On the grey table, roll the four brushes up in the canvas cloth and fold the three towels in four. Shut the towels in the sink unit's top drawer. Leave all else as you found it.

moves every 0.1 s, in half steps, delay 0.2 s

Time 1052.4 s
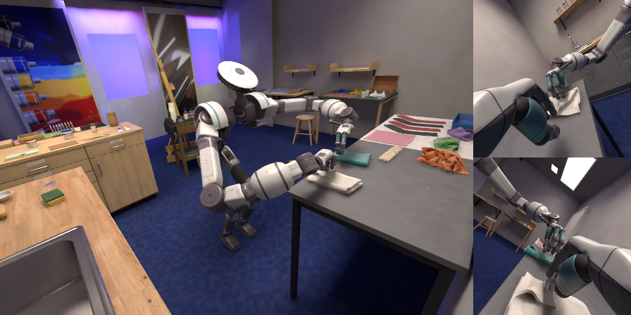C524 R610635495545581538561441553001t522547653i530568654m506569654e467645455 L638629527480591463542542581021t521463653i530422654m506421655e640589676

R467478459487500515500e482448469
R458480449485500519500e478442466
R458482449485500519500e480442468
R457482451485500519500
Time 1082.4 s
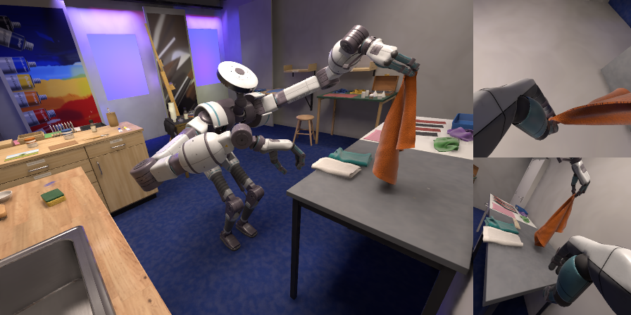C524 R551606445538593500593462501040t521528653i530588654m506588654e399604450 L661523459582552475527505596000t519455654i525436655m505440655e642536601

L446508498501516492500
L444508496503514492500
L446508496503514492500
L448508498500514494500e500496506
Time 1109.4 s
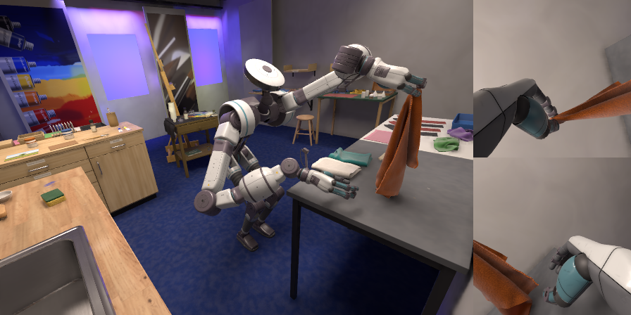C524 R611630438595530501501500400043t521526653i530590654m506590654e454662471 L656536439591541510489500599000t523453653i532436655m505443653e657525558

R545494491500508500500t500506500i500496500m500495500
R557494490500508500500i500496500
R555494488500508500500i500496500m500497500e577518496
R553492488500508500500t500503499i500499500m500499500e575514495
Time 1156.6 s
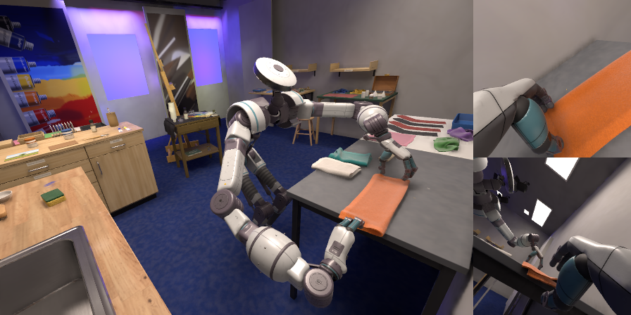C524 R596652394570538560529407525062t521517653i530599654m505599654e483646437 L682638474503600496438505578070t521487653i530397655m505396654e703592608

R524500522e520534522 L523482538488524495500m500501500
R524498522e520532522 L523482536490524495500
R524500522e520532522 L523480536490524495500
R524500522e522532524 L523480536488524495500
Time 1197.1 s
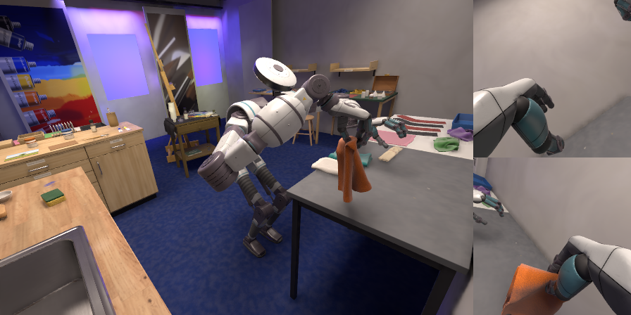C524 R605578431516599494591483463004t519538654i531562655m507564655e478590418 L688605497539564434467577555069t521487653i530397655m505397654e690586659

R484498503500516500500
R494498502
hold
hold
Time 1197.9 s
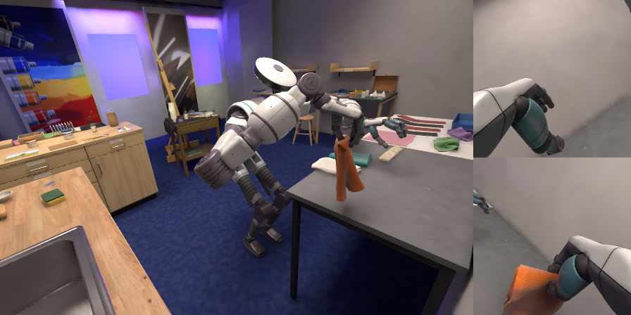C524 R601577432515598491586483452004t518538654i531562655m507564655e476588419 L688605497539564434467577555069t521487653i530397655m505397654e690586659

B499499497
B498498490
B497496483
B496494476
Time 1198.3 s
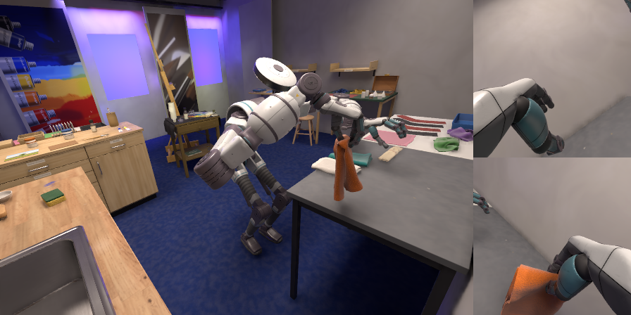C524 R600577431515599491585483451004t518538654i531562655m507564655e474588419 L687605495538564434468577556069t521487653i530397655m505397654e691586657

B494491469
B492490461
B491489455
B490487449
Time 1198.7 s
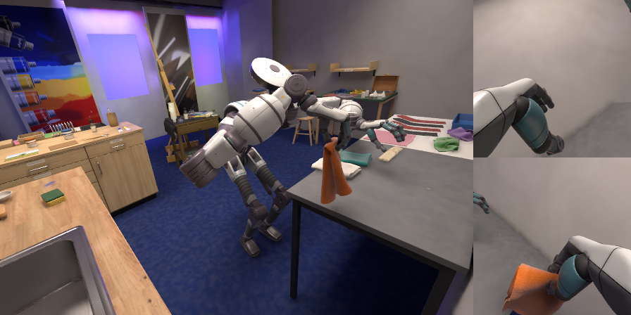C524 R585577426514599490582483445004t518538654i531562655m507564655e462588422 L677605484533564431472577558069t521487653i530397655m505397654e692586647

B489486444
B488484438
B487483433
B486482429
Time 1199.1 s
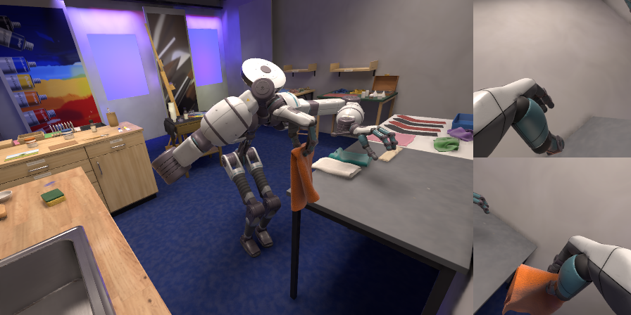C524 R553577419513598488573483433004t518538654i531562655m507564655e432588433 L652605462523564427481577561069t521487653i530397655m505397654e692586623

B485482425
B484481421
B484480418
B483479415
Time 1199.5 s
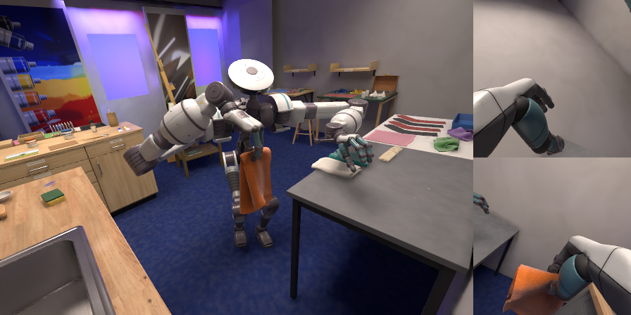C524 R501577418510598486555483418004t517539654i531561654m507564655e383588464 L607605436504564424496576564069t521487653i530397655m505397654e683586580

B483479413
B482478412
B482478412
B482478412
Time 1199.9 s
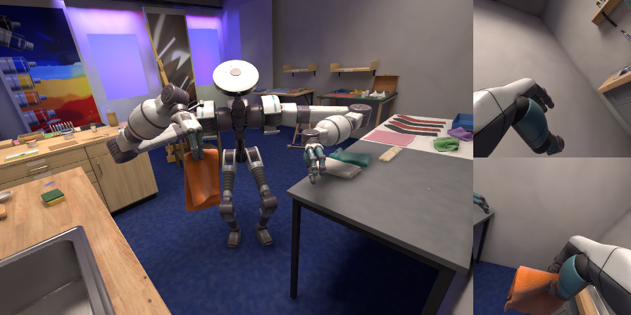C524 R454577428506598484535483408004t517539654i531561654m507564655e354588493 L562605423488564424510576564069t521487653i530397655m505397654e671586551

B483479412
B483479413
B483479415
B483480418
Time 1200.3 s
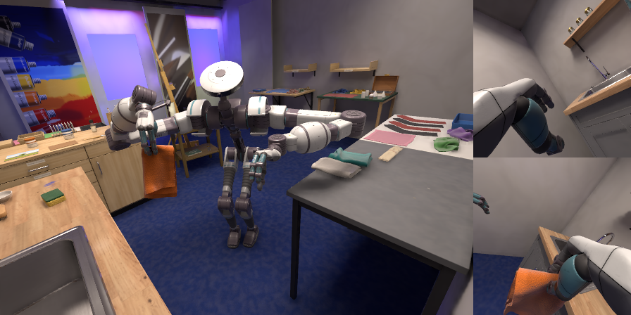C524 R399577456502598483508483402004t516539654i531561654m507565655e318588553 L501605420467564431528576558069t521487653i530397655m505397654e637586508

B484480421
B485481424
B486482427
B486484432
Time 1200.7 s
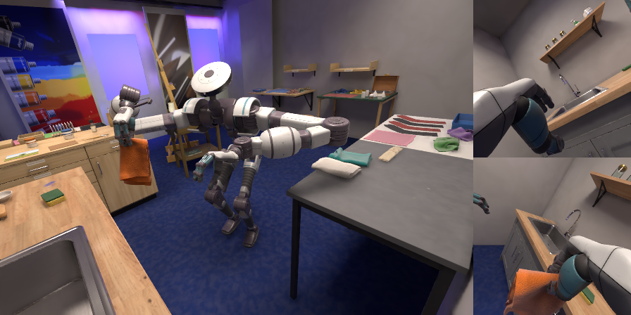C524 R365577486498598483488482402003t516539654i531561654m507565655e307588591 L458605430454564439539577551069t521487653i530397655m505397654e613586490

B487484437
B489485443
B490487448
B492489454
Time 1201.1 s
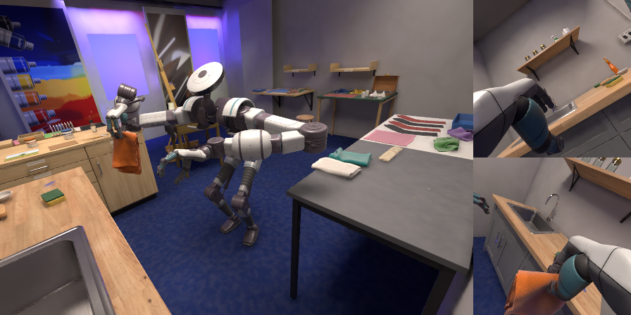C524 R340577519495598483469482407003t515539653i531560654m507565655e303588635 L420605446443564449548577543069t521487653i530397655m505397654e583586475

B493490461
B494492468
B495494474
B496495481
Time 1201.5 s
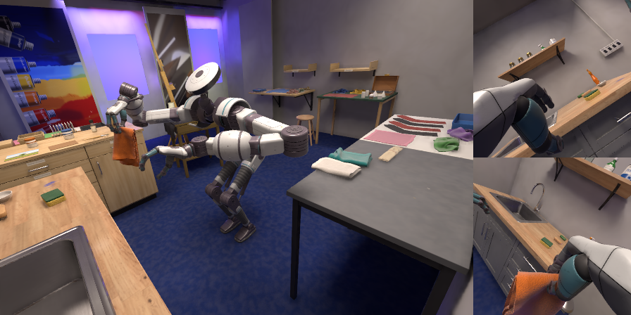C524 R326577545492598484457482412003t515539653i531560654m507565655e306588669 L395605462436564458554577536069t521487653i530397655m505397654e557586468

B498497489
hold
hold
hold
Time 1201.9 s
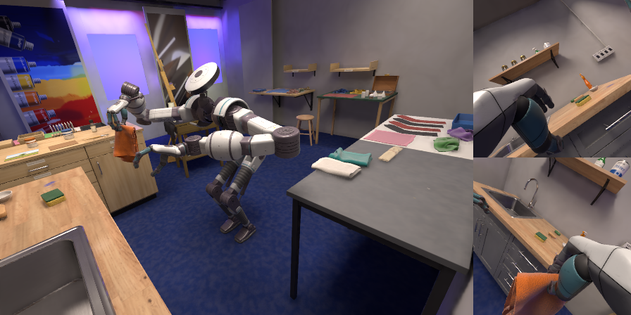C524 R323577553492598484453482413003t515539653i531560654m507565655e308588678 L389605467435564460555577533069t521487653i530397655m505397654e551586467

hold
hold
hold
hold
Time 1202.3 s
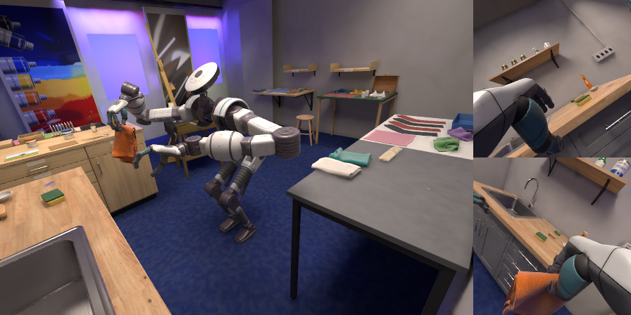C524 R323577552492598485453483413003t515539653i531560654m507565655e308588677 L389605467435564460555577533069t521487653i530397655m505397654e551586467

hold
hold
hold
hold
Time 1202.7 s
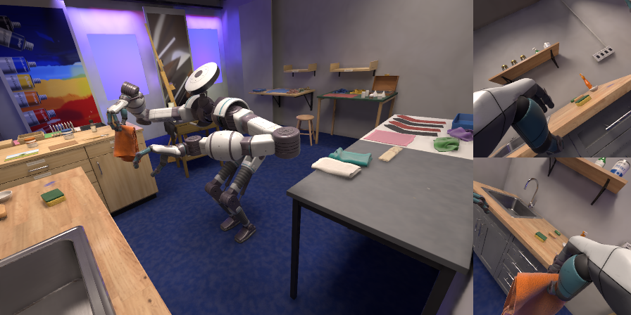C524 R323577552492598485453483413003t515539653i531560654m507565655e308588677 L389605467435564460555577534069t521487653i530397655m505397654e551586467

hold
hold
hold
hold
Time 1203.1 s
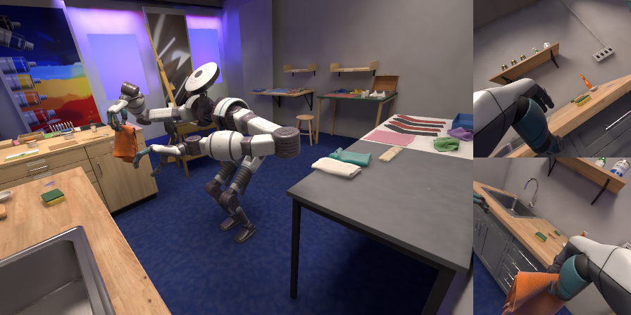C524 R323577552492598485453483413003t515539653i531560654m507565655e308588677 L389605467435564460555577534069t521487653i530397655m505397654e551586467

hold
hold
hold
hold
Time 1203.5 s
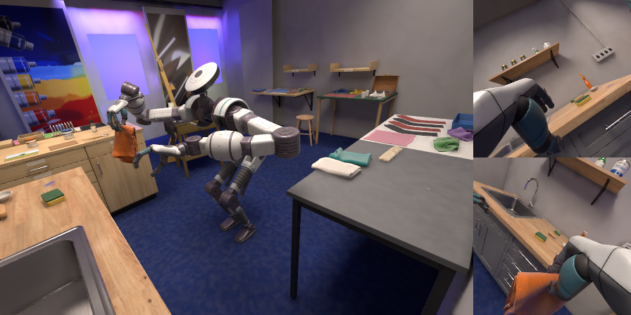C524 R323577552492598485453483413003t515539653i531560654m507565655e308588677 L389605467435564460555577534069t521487653i530397655m505397654e551586467

hold
hold
hold
hold
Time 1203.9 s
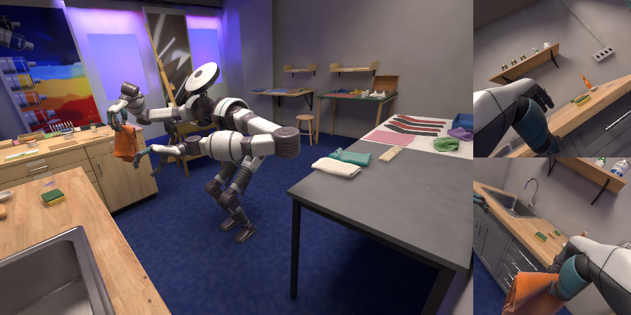C524 R323577552492598485453483413003t515539653i531560654m507565655e308588677 L389605467435564460555577534069t521487653i530397655m505397654e551586467

hold
hold
hold
hold
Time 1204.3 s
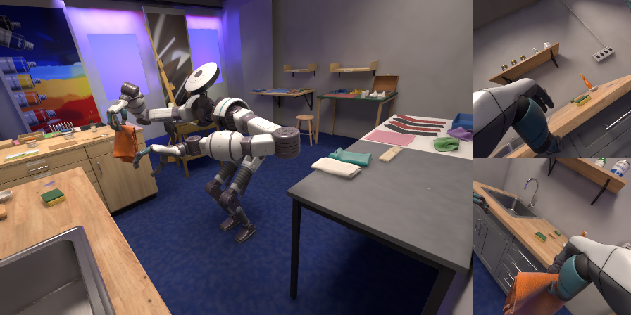C524 R323577552492598485453483413003t515539653i531560654m507565655e308588677 L389605467435564460555577534069t521487653i530397655m505397654e551586467

hold
hold
hold
hold
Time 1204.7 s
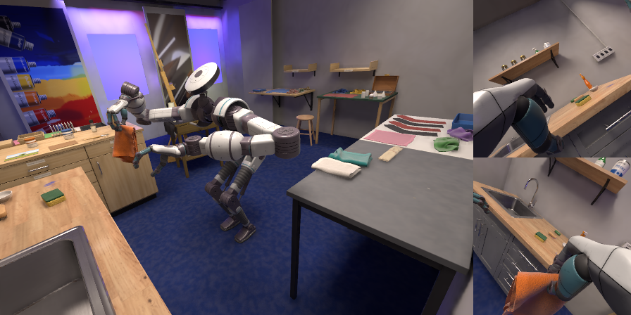C524 R323577552492598485453483413003t515539653i531560654m507565655e308588677 L389605467435564460555577534069t521487653i530397655m505397654e551586467

hold
hold
hold
hold
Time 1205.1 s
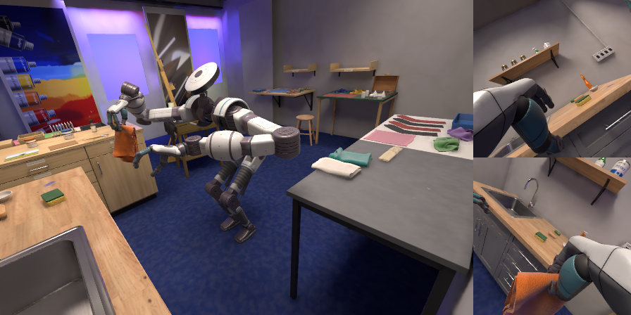C524 R323577552492598485453483413003t515539653i531560654m507565655e308588677 L389605467435564460555577534069t521487653i530397655m505397654e551586467

hold
hold
hold
hold
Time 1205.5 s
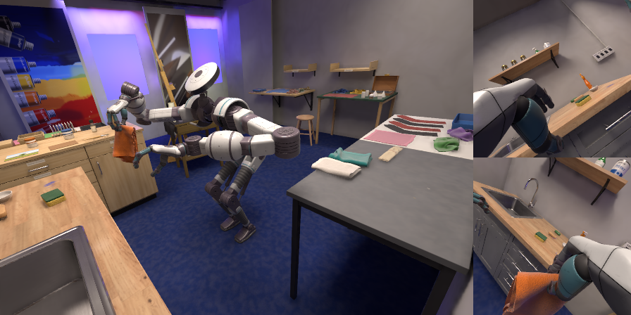C524 R323577552492598485453483413003t515539653i531560654m507565655e308588677 L389605467435564460555577534069t521487653i530397655m505397654e551586467

hold
hold
L496504504
L477524518496498506500t500497500i500504500m500504500
L454544533491494511500t500495500i500505500m500505500
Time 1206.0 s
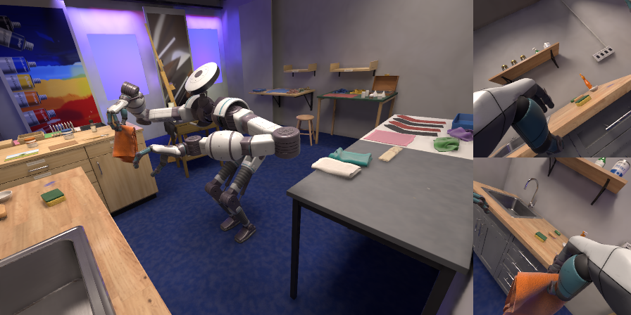C524 R323577552492598485453483413003t515539653i531560654m507565655e308588677 L389605467435564460555577534069t521487653i530397655m505397654e551586467

L439558542491492513500i500505500m500505500
L435560543491492515500t500496500i500505500m500505500
L439558544489492515500t500496500i500504500e395574476
L441558544489492513500t500501500i501500500m501500500e395572484
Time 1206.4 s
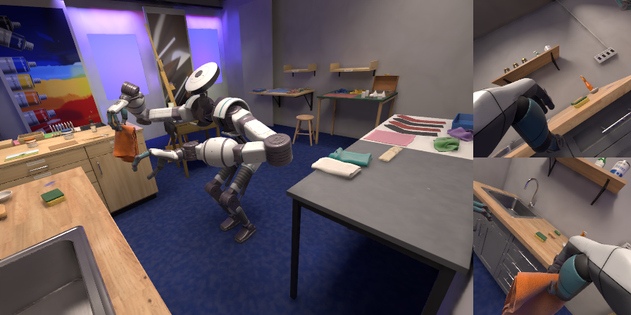C524 R323577552492598485453483413003t515539653i531560654m507565655e308588677 L379614473432557455548582531060t521482653i530402655m505403654e533599460

L439556546489494513500t500494500i500504500m500502500e396576492
L439558544489494513500t500499500i500501500m500501500e397582505
L439560542489492515500t500497500i500502500e401582511
L439558542491492515500t500501500i500499500e405578517
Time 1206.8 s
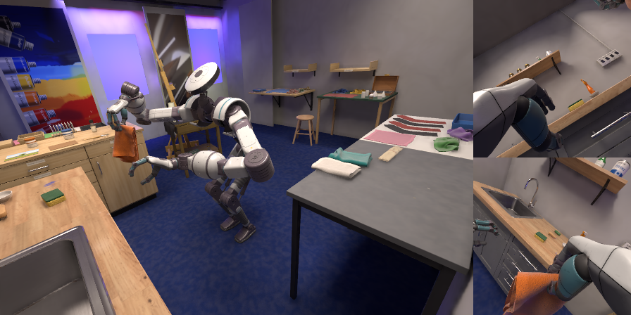C524 R323577552492598485453483413003t515539653i531560654m507565655e308588677 L368624481429547448539588528055t521480653i530405655m506405654e517610458

L441554538491494511500t500500499e412570520
L442548530491496509500t500500499e422558522
L444544524491496509500t499500500e428550523
L444542524491496509500t500500501e432546527
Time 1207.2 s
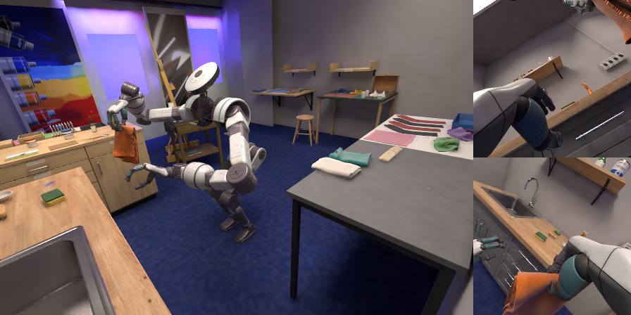C524 R323577552492598485453483413003t515539653i531560654m507565655e308588677 L355635489428536442528593523052t522478653i530406655m506406654e497626462

L444544526493496508500e432546529
L444542526493496510500e432544531
L444546526493496510500e433544535
L448542522491496507500e439538536
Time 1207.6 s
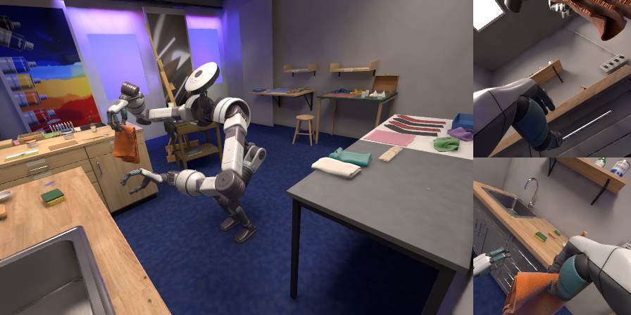C524 R323577552492598485453483413003t515539653i531560654m507565655e308588677 L343644494427528437521596518052t521478654i530406655m506406654e482636467

L467526516e462522523
Le485508507
L500498500500500500500
L502500498
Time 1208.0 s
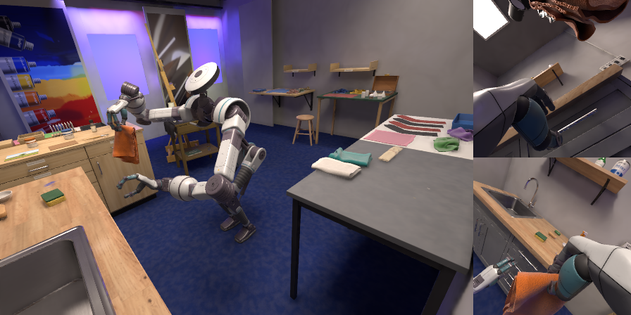C524 R323577552492598485453483413003t515539653i531560654m507565655e308588677 L333652499428521434516598514052t521478654i530406655m506406654e470644474

hold
hold
hold
L477500480
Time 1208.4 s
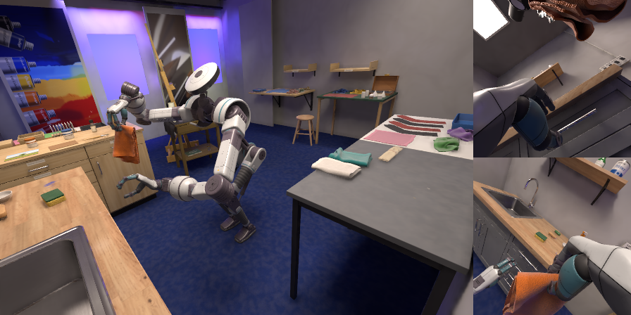C524 R323577552492598485453483413003t515539653i531560654m507565655e308588677 L333652499428521434516598514052t521478654i530406655m506406654e470644474

L453502458e476490500
L442502448e468486502
L441502452e468488502
L443502452e468490504
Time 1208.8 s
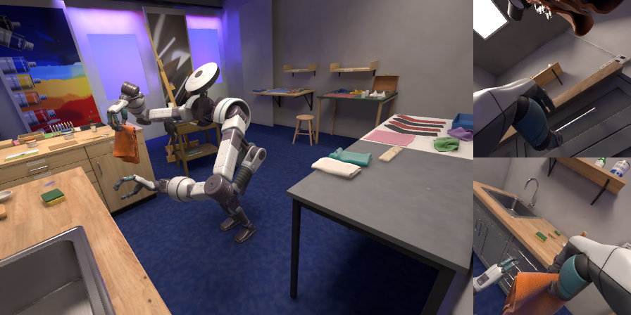C524 R323577552492598485453483413003t515539653i531560654m507565655e308588677 L327652494428521434516598513052t521478654i530406655m506406654e466642474

L445502454e468490504
L457500463e474490504
L470502474e482494503
L477502480e486496501
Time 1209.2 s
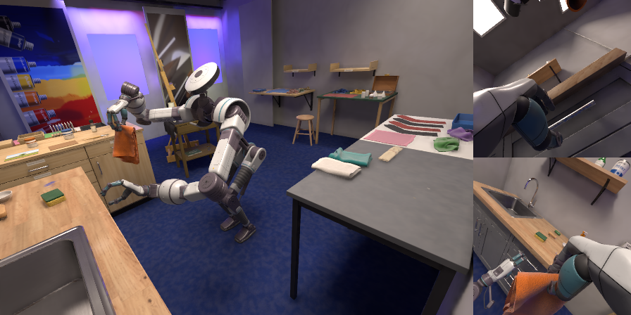C524 R323577552492598485453483413003t515539653i531560654m507565655e308588677 L316653484428520434516598513052t521478654i530406655m506406654e460640475

L479500482e486496503
L477498482e486496503
L479500482e486496503
L487502489
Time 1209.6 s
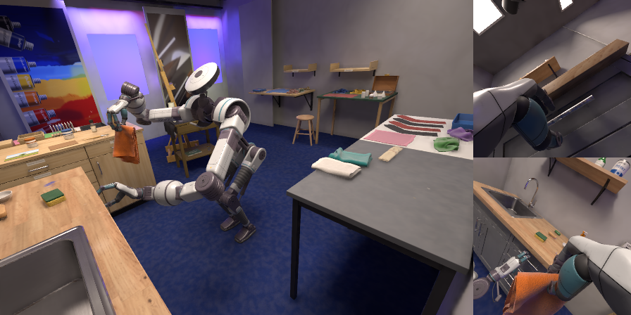C524 R323577552492598485453483413003t515539653i531560654m507565655e308588677 L311653479428521434516598514052t521478654i530406655m506406654e457639475

hold
hold
hold
hold
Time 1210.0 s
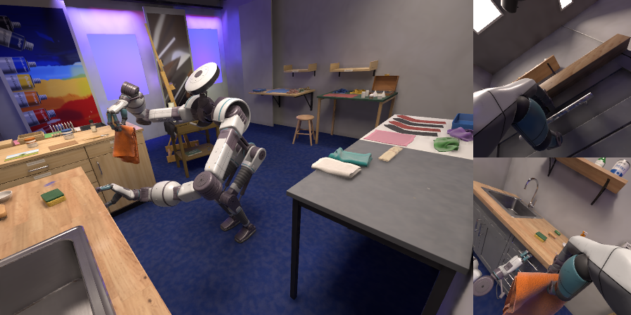C524 R323577552492598485453483413003t515539653i531560654m507565655e308588677 L308653477428521434516598514052t521478654i530406655m506406654e456639475

Lt500498499i500501500m500501500
Lt500494499i500505500m500504500
Lt500495500m500504500
Lt500496500i500505500m500504500
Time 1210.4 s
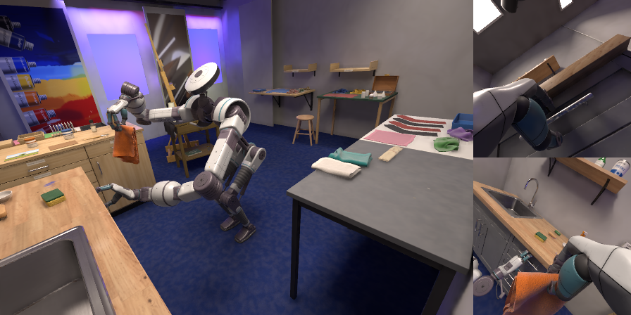C524 R323577552492598485453483413003t515539653i531560654m507565655e308588677 L308653477428521434516598514050t522477653i530406655m506407654e456639475

Lt500497500i500505500m500504500
Lt500496500i500505500m500504500
Li500505500m500504500
Lt500496500i500505500m500504500
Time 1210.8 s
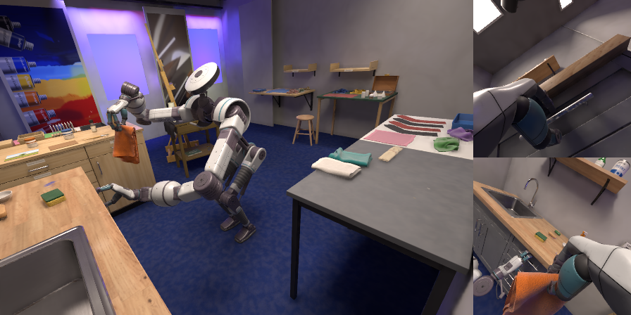C524 R323577552492598485453483413003t515539653i531560654m507565655e308588677 L308653477428521434516598514040t522472653i530413655m506411654e456639475

Lt500496500i500505500m500504500
Lt499496500i500505500m500504500
Lt499496500i500505500m500504500
Lt500496500i500505500m500504500
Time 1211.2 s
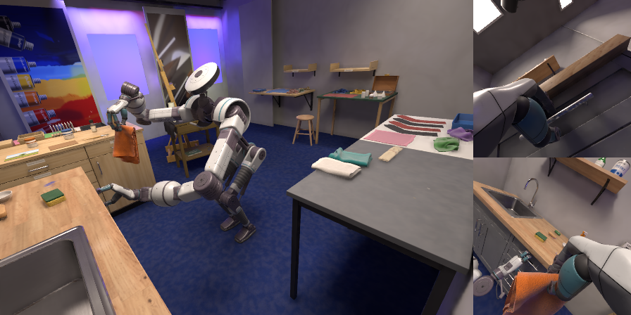C524 R323577552492598485453483413003t515539653i531560654m507565655e308588677 L308653477428521434516598514029t522467653i530419655m506417654e456639475

Lt500496500i500505500m500504500
Lt500496500i500506500m500504500
Lt500496500i500506500m500504500
Lt500496500i500506500m500504500
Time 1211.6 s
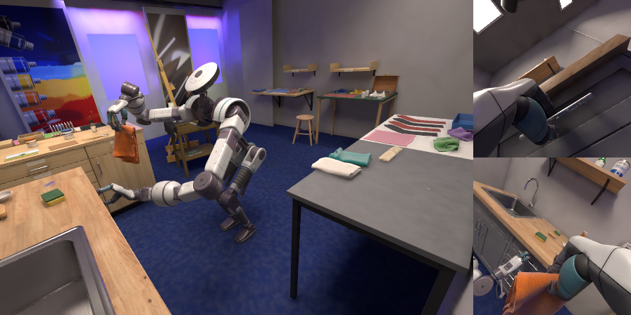C524 R323577552492598485453483413003t515539653i531560654m507565655e308588677 L308653477428521434516598514017t521462653i530426655m506422654e456639475

Lt500496500i500506500m500504500
Lt500495500i500505500m500504500
Lt500495500m500504500
Lt500495500i500502499m500505500
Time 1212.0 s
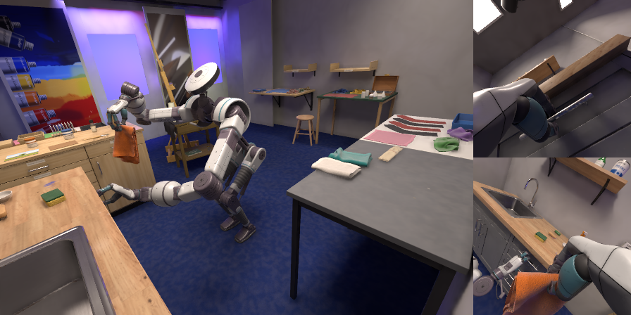C524 R323577552492598485453483413003t515539653i531560654m507565655e308588677 L308653477428521434516598514006t522457653i530433655m506427654e456639475

Lt500501500m500505500
Lm500505500
Lt501487496i499510497m500502499
Lt503473490i499518493m500505496
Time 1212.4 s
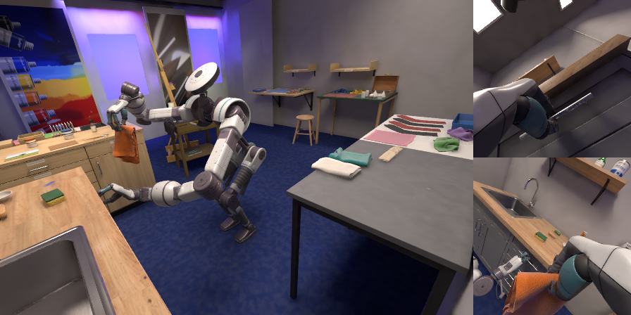C524 R323577552492598485453483413003t515539653i531560654m507565655e308588677 L308653477428521434516598514002t522455654i530433655m506433654e456639475

Lt504463484i499526488m501508494
Lt504466484
Lt504467485
hold
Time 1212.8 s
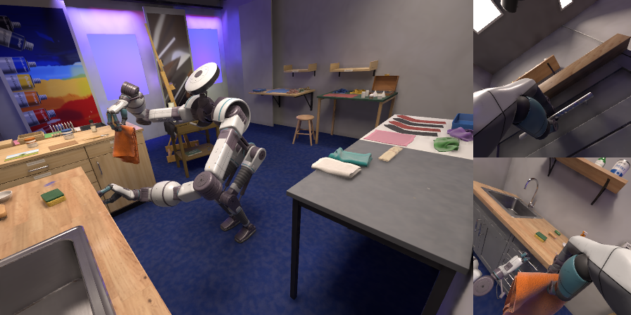C524 R323577552492598485453483413003t515539653i531560654m507565655e308588677 L308653477428521434516598514000t522451653i529435655m506436652e456639475

Lm500507497
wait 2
L508498507
L511498509
L517498513
L521498518i499526487
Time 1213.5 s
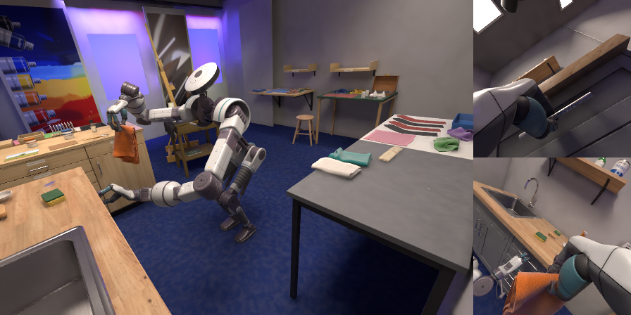C524 R323577552492598485453483413003t515539653i531560654m507565655e308588677 L308654477427521434516598514000t521451652i529435655m506436653e456640475

L526498524t504467485i500525488
L530498528
L534498531e516502495
L534498531e516502495
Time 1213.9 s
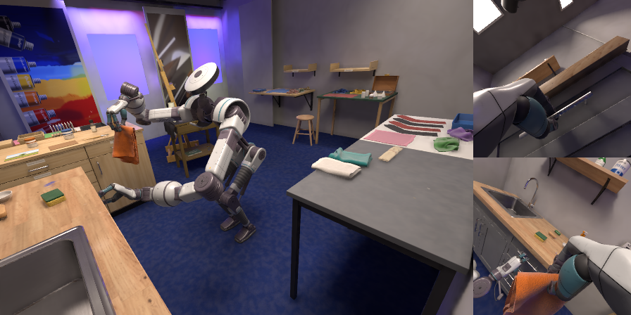C524 R322577552492599485453483413003t515539653i531560654m507565655e308588677 L310654479428521434516598514000t522450652i529435655m506436653e457640475

L534498529e518504495
L534498529e520506497
L540498533e522506498
L543498537e524508498
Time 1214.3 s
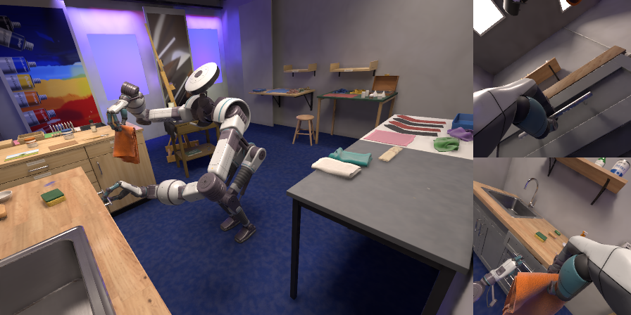C524 R323577552492598485453483413003t515539653i531560654m507565655e308588677 L317654486427521434516598514000t521450652i528435655m506436653e462641475

L547498542e524510498
L549498542e526510500
L553498544e526510500
L555498546e526510500
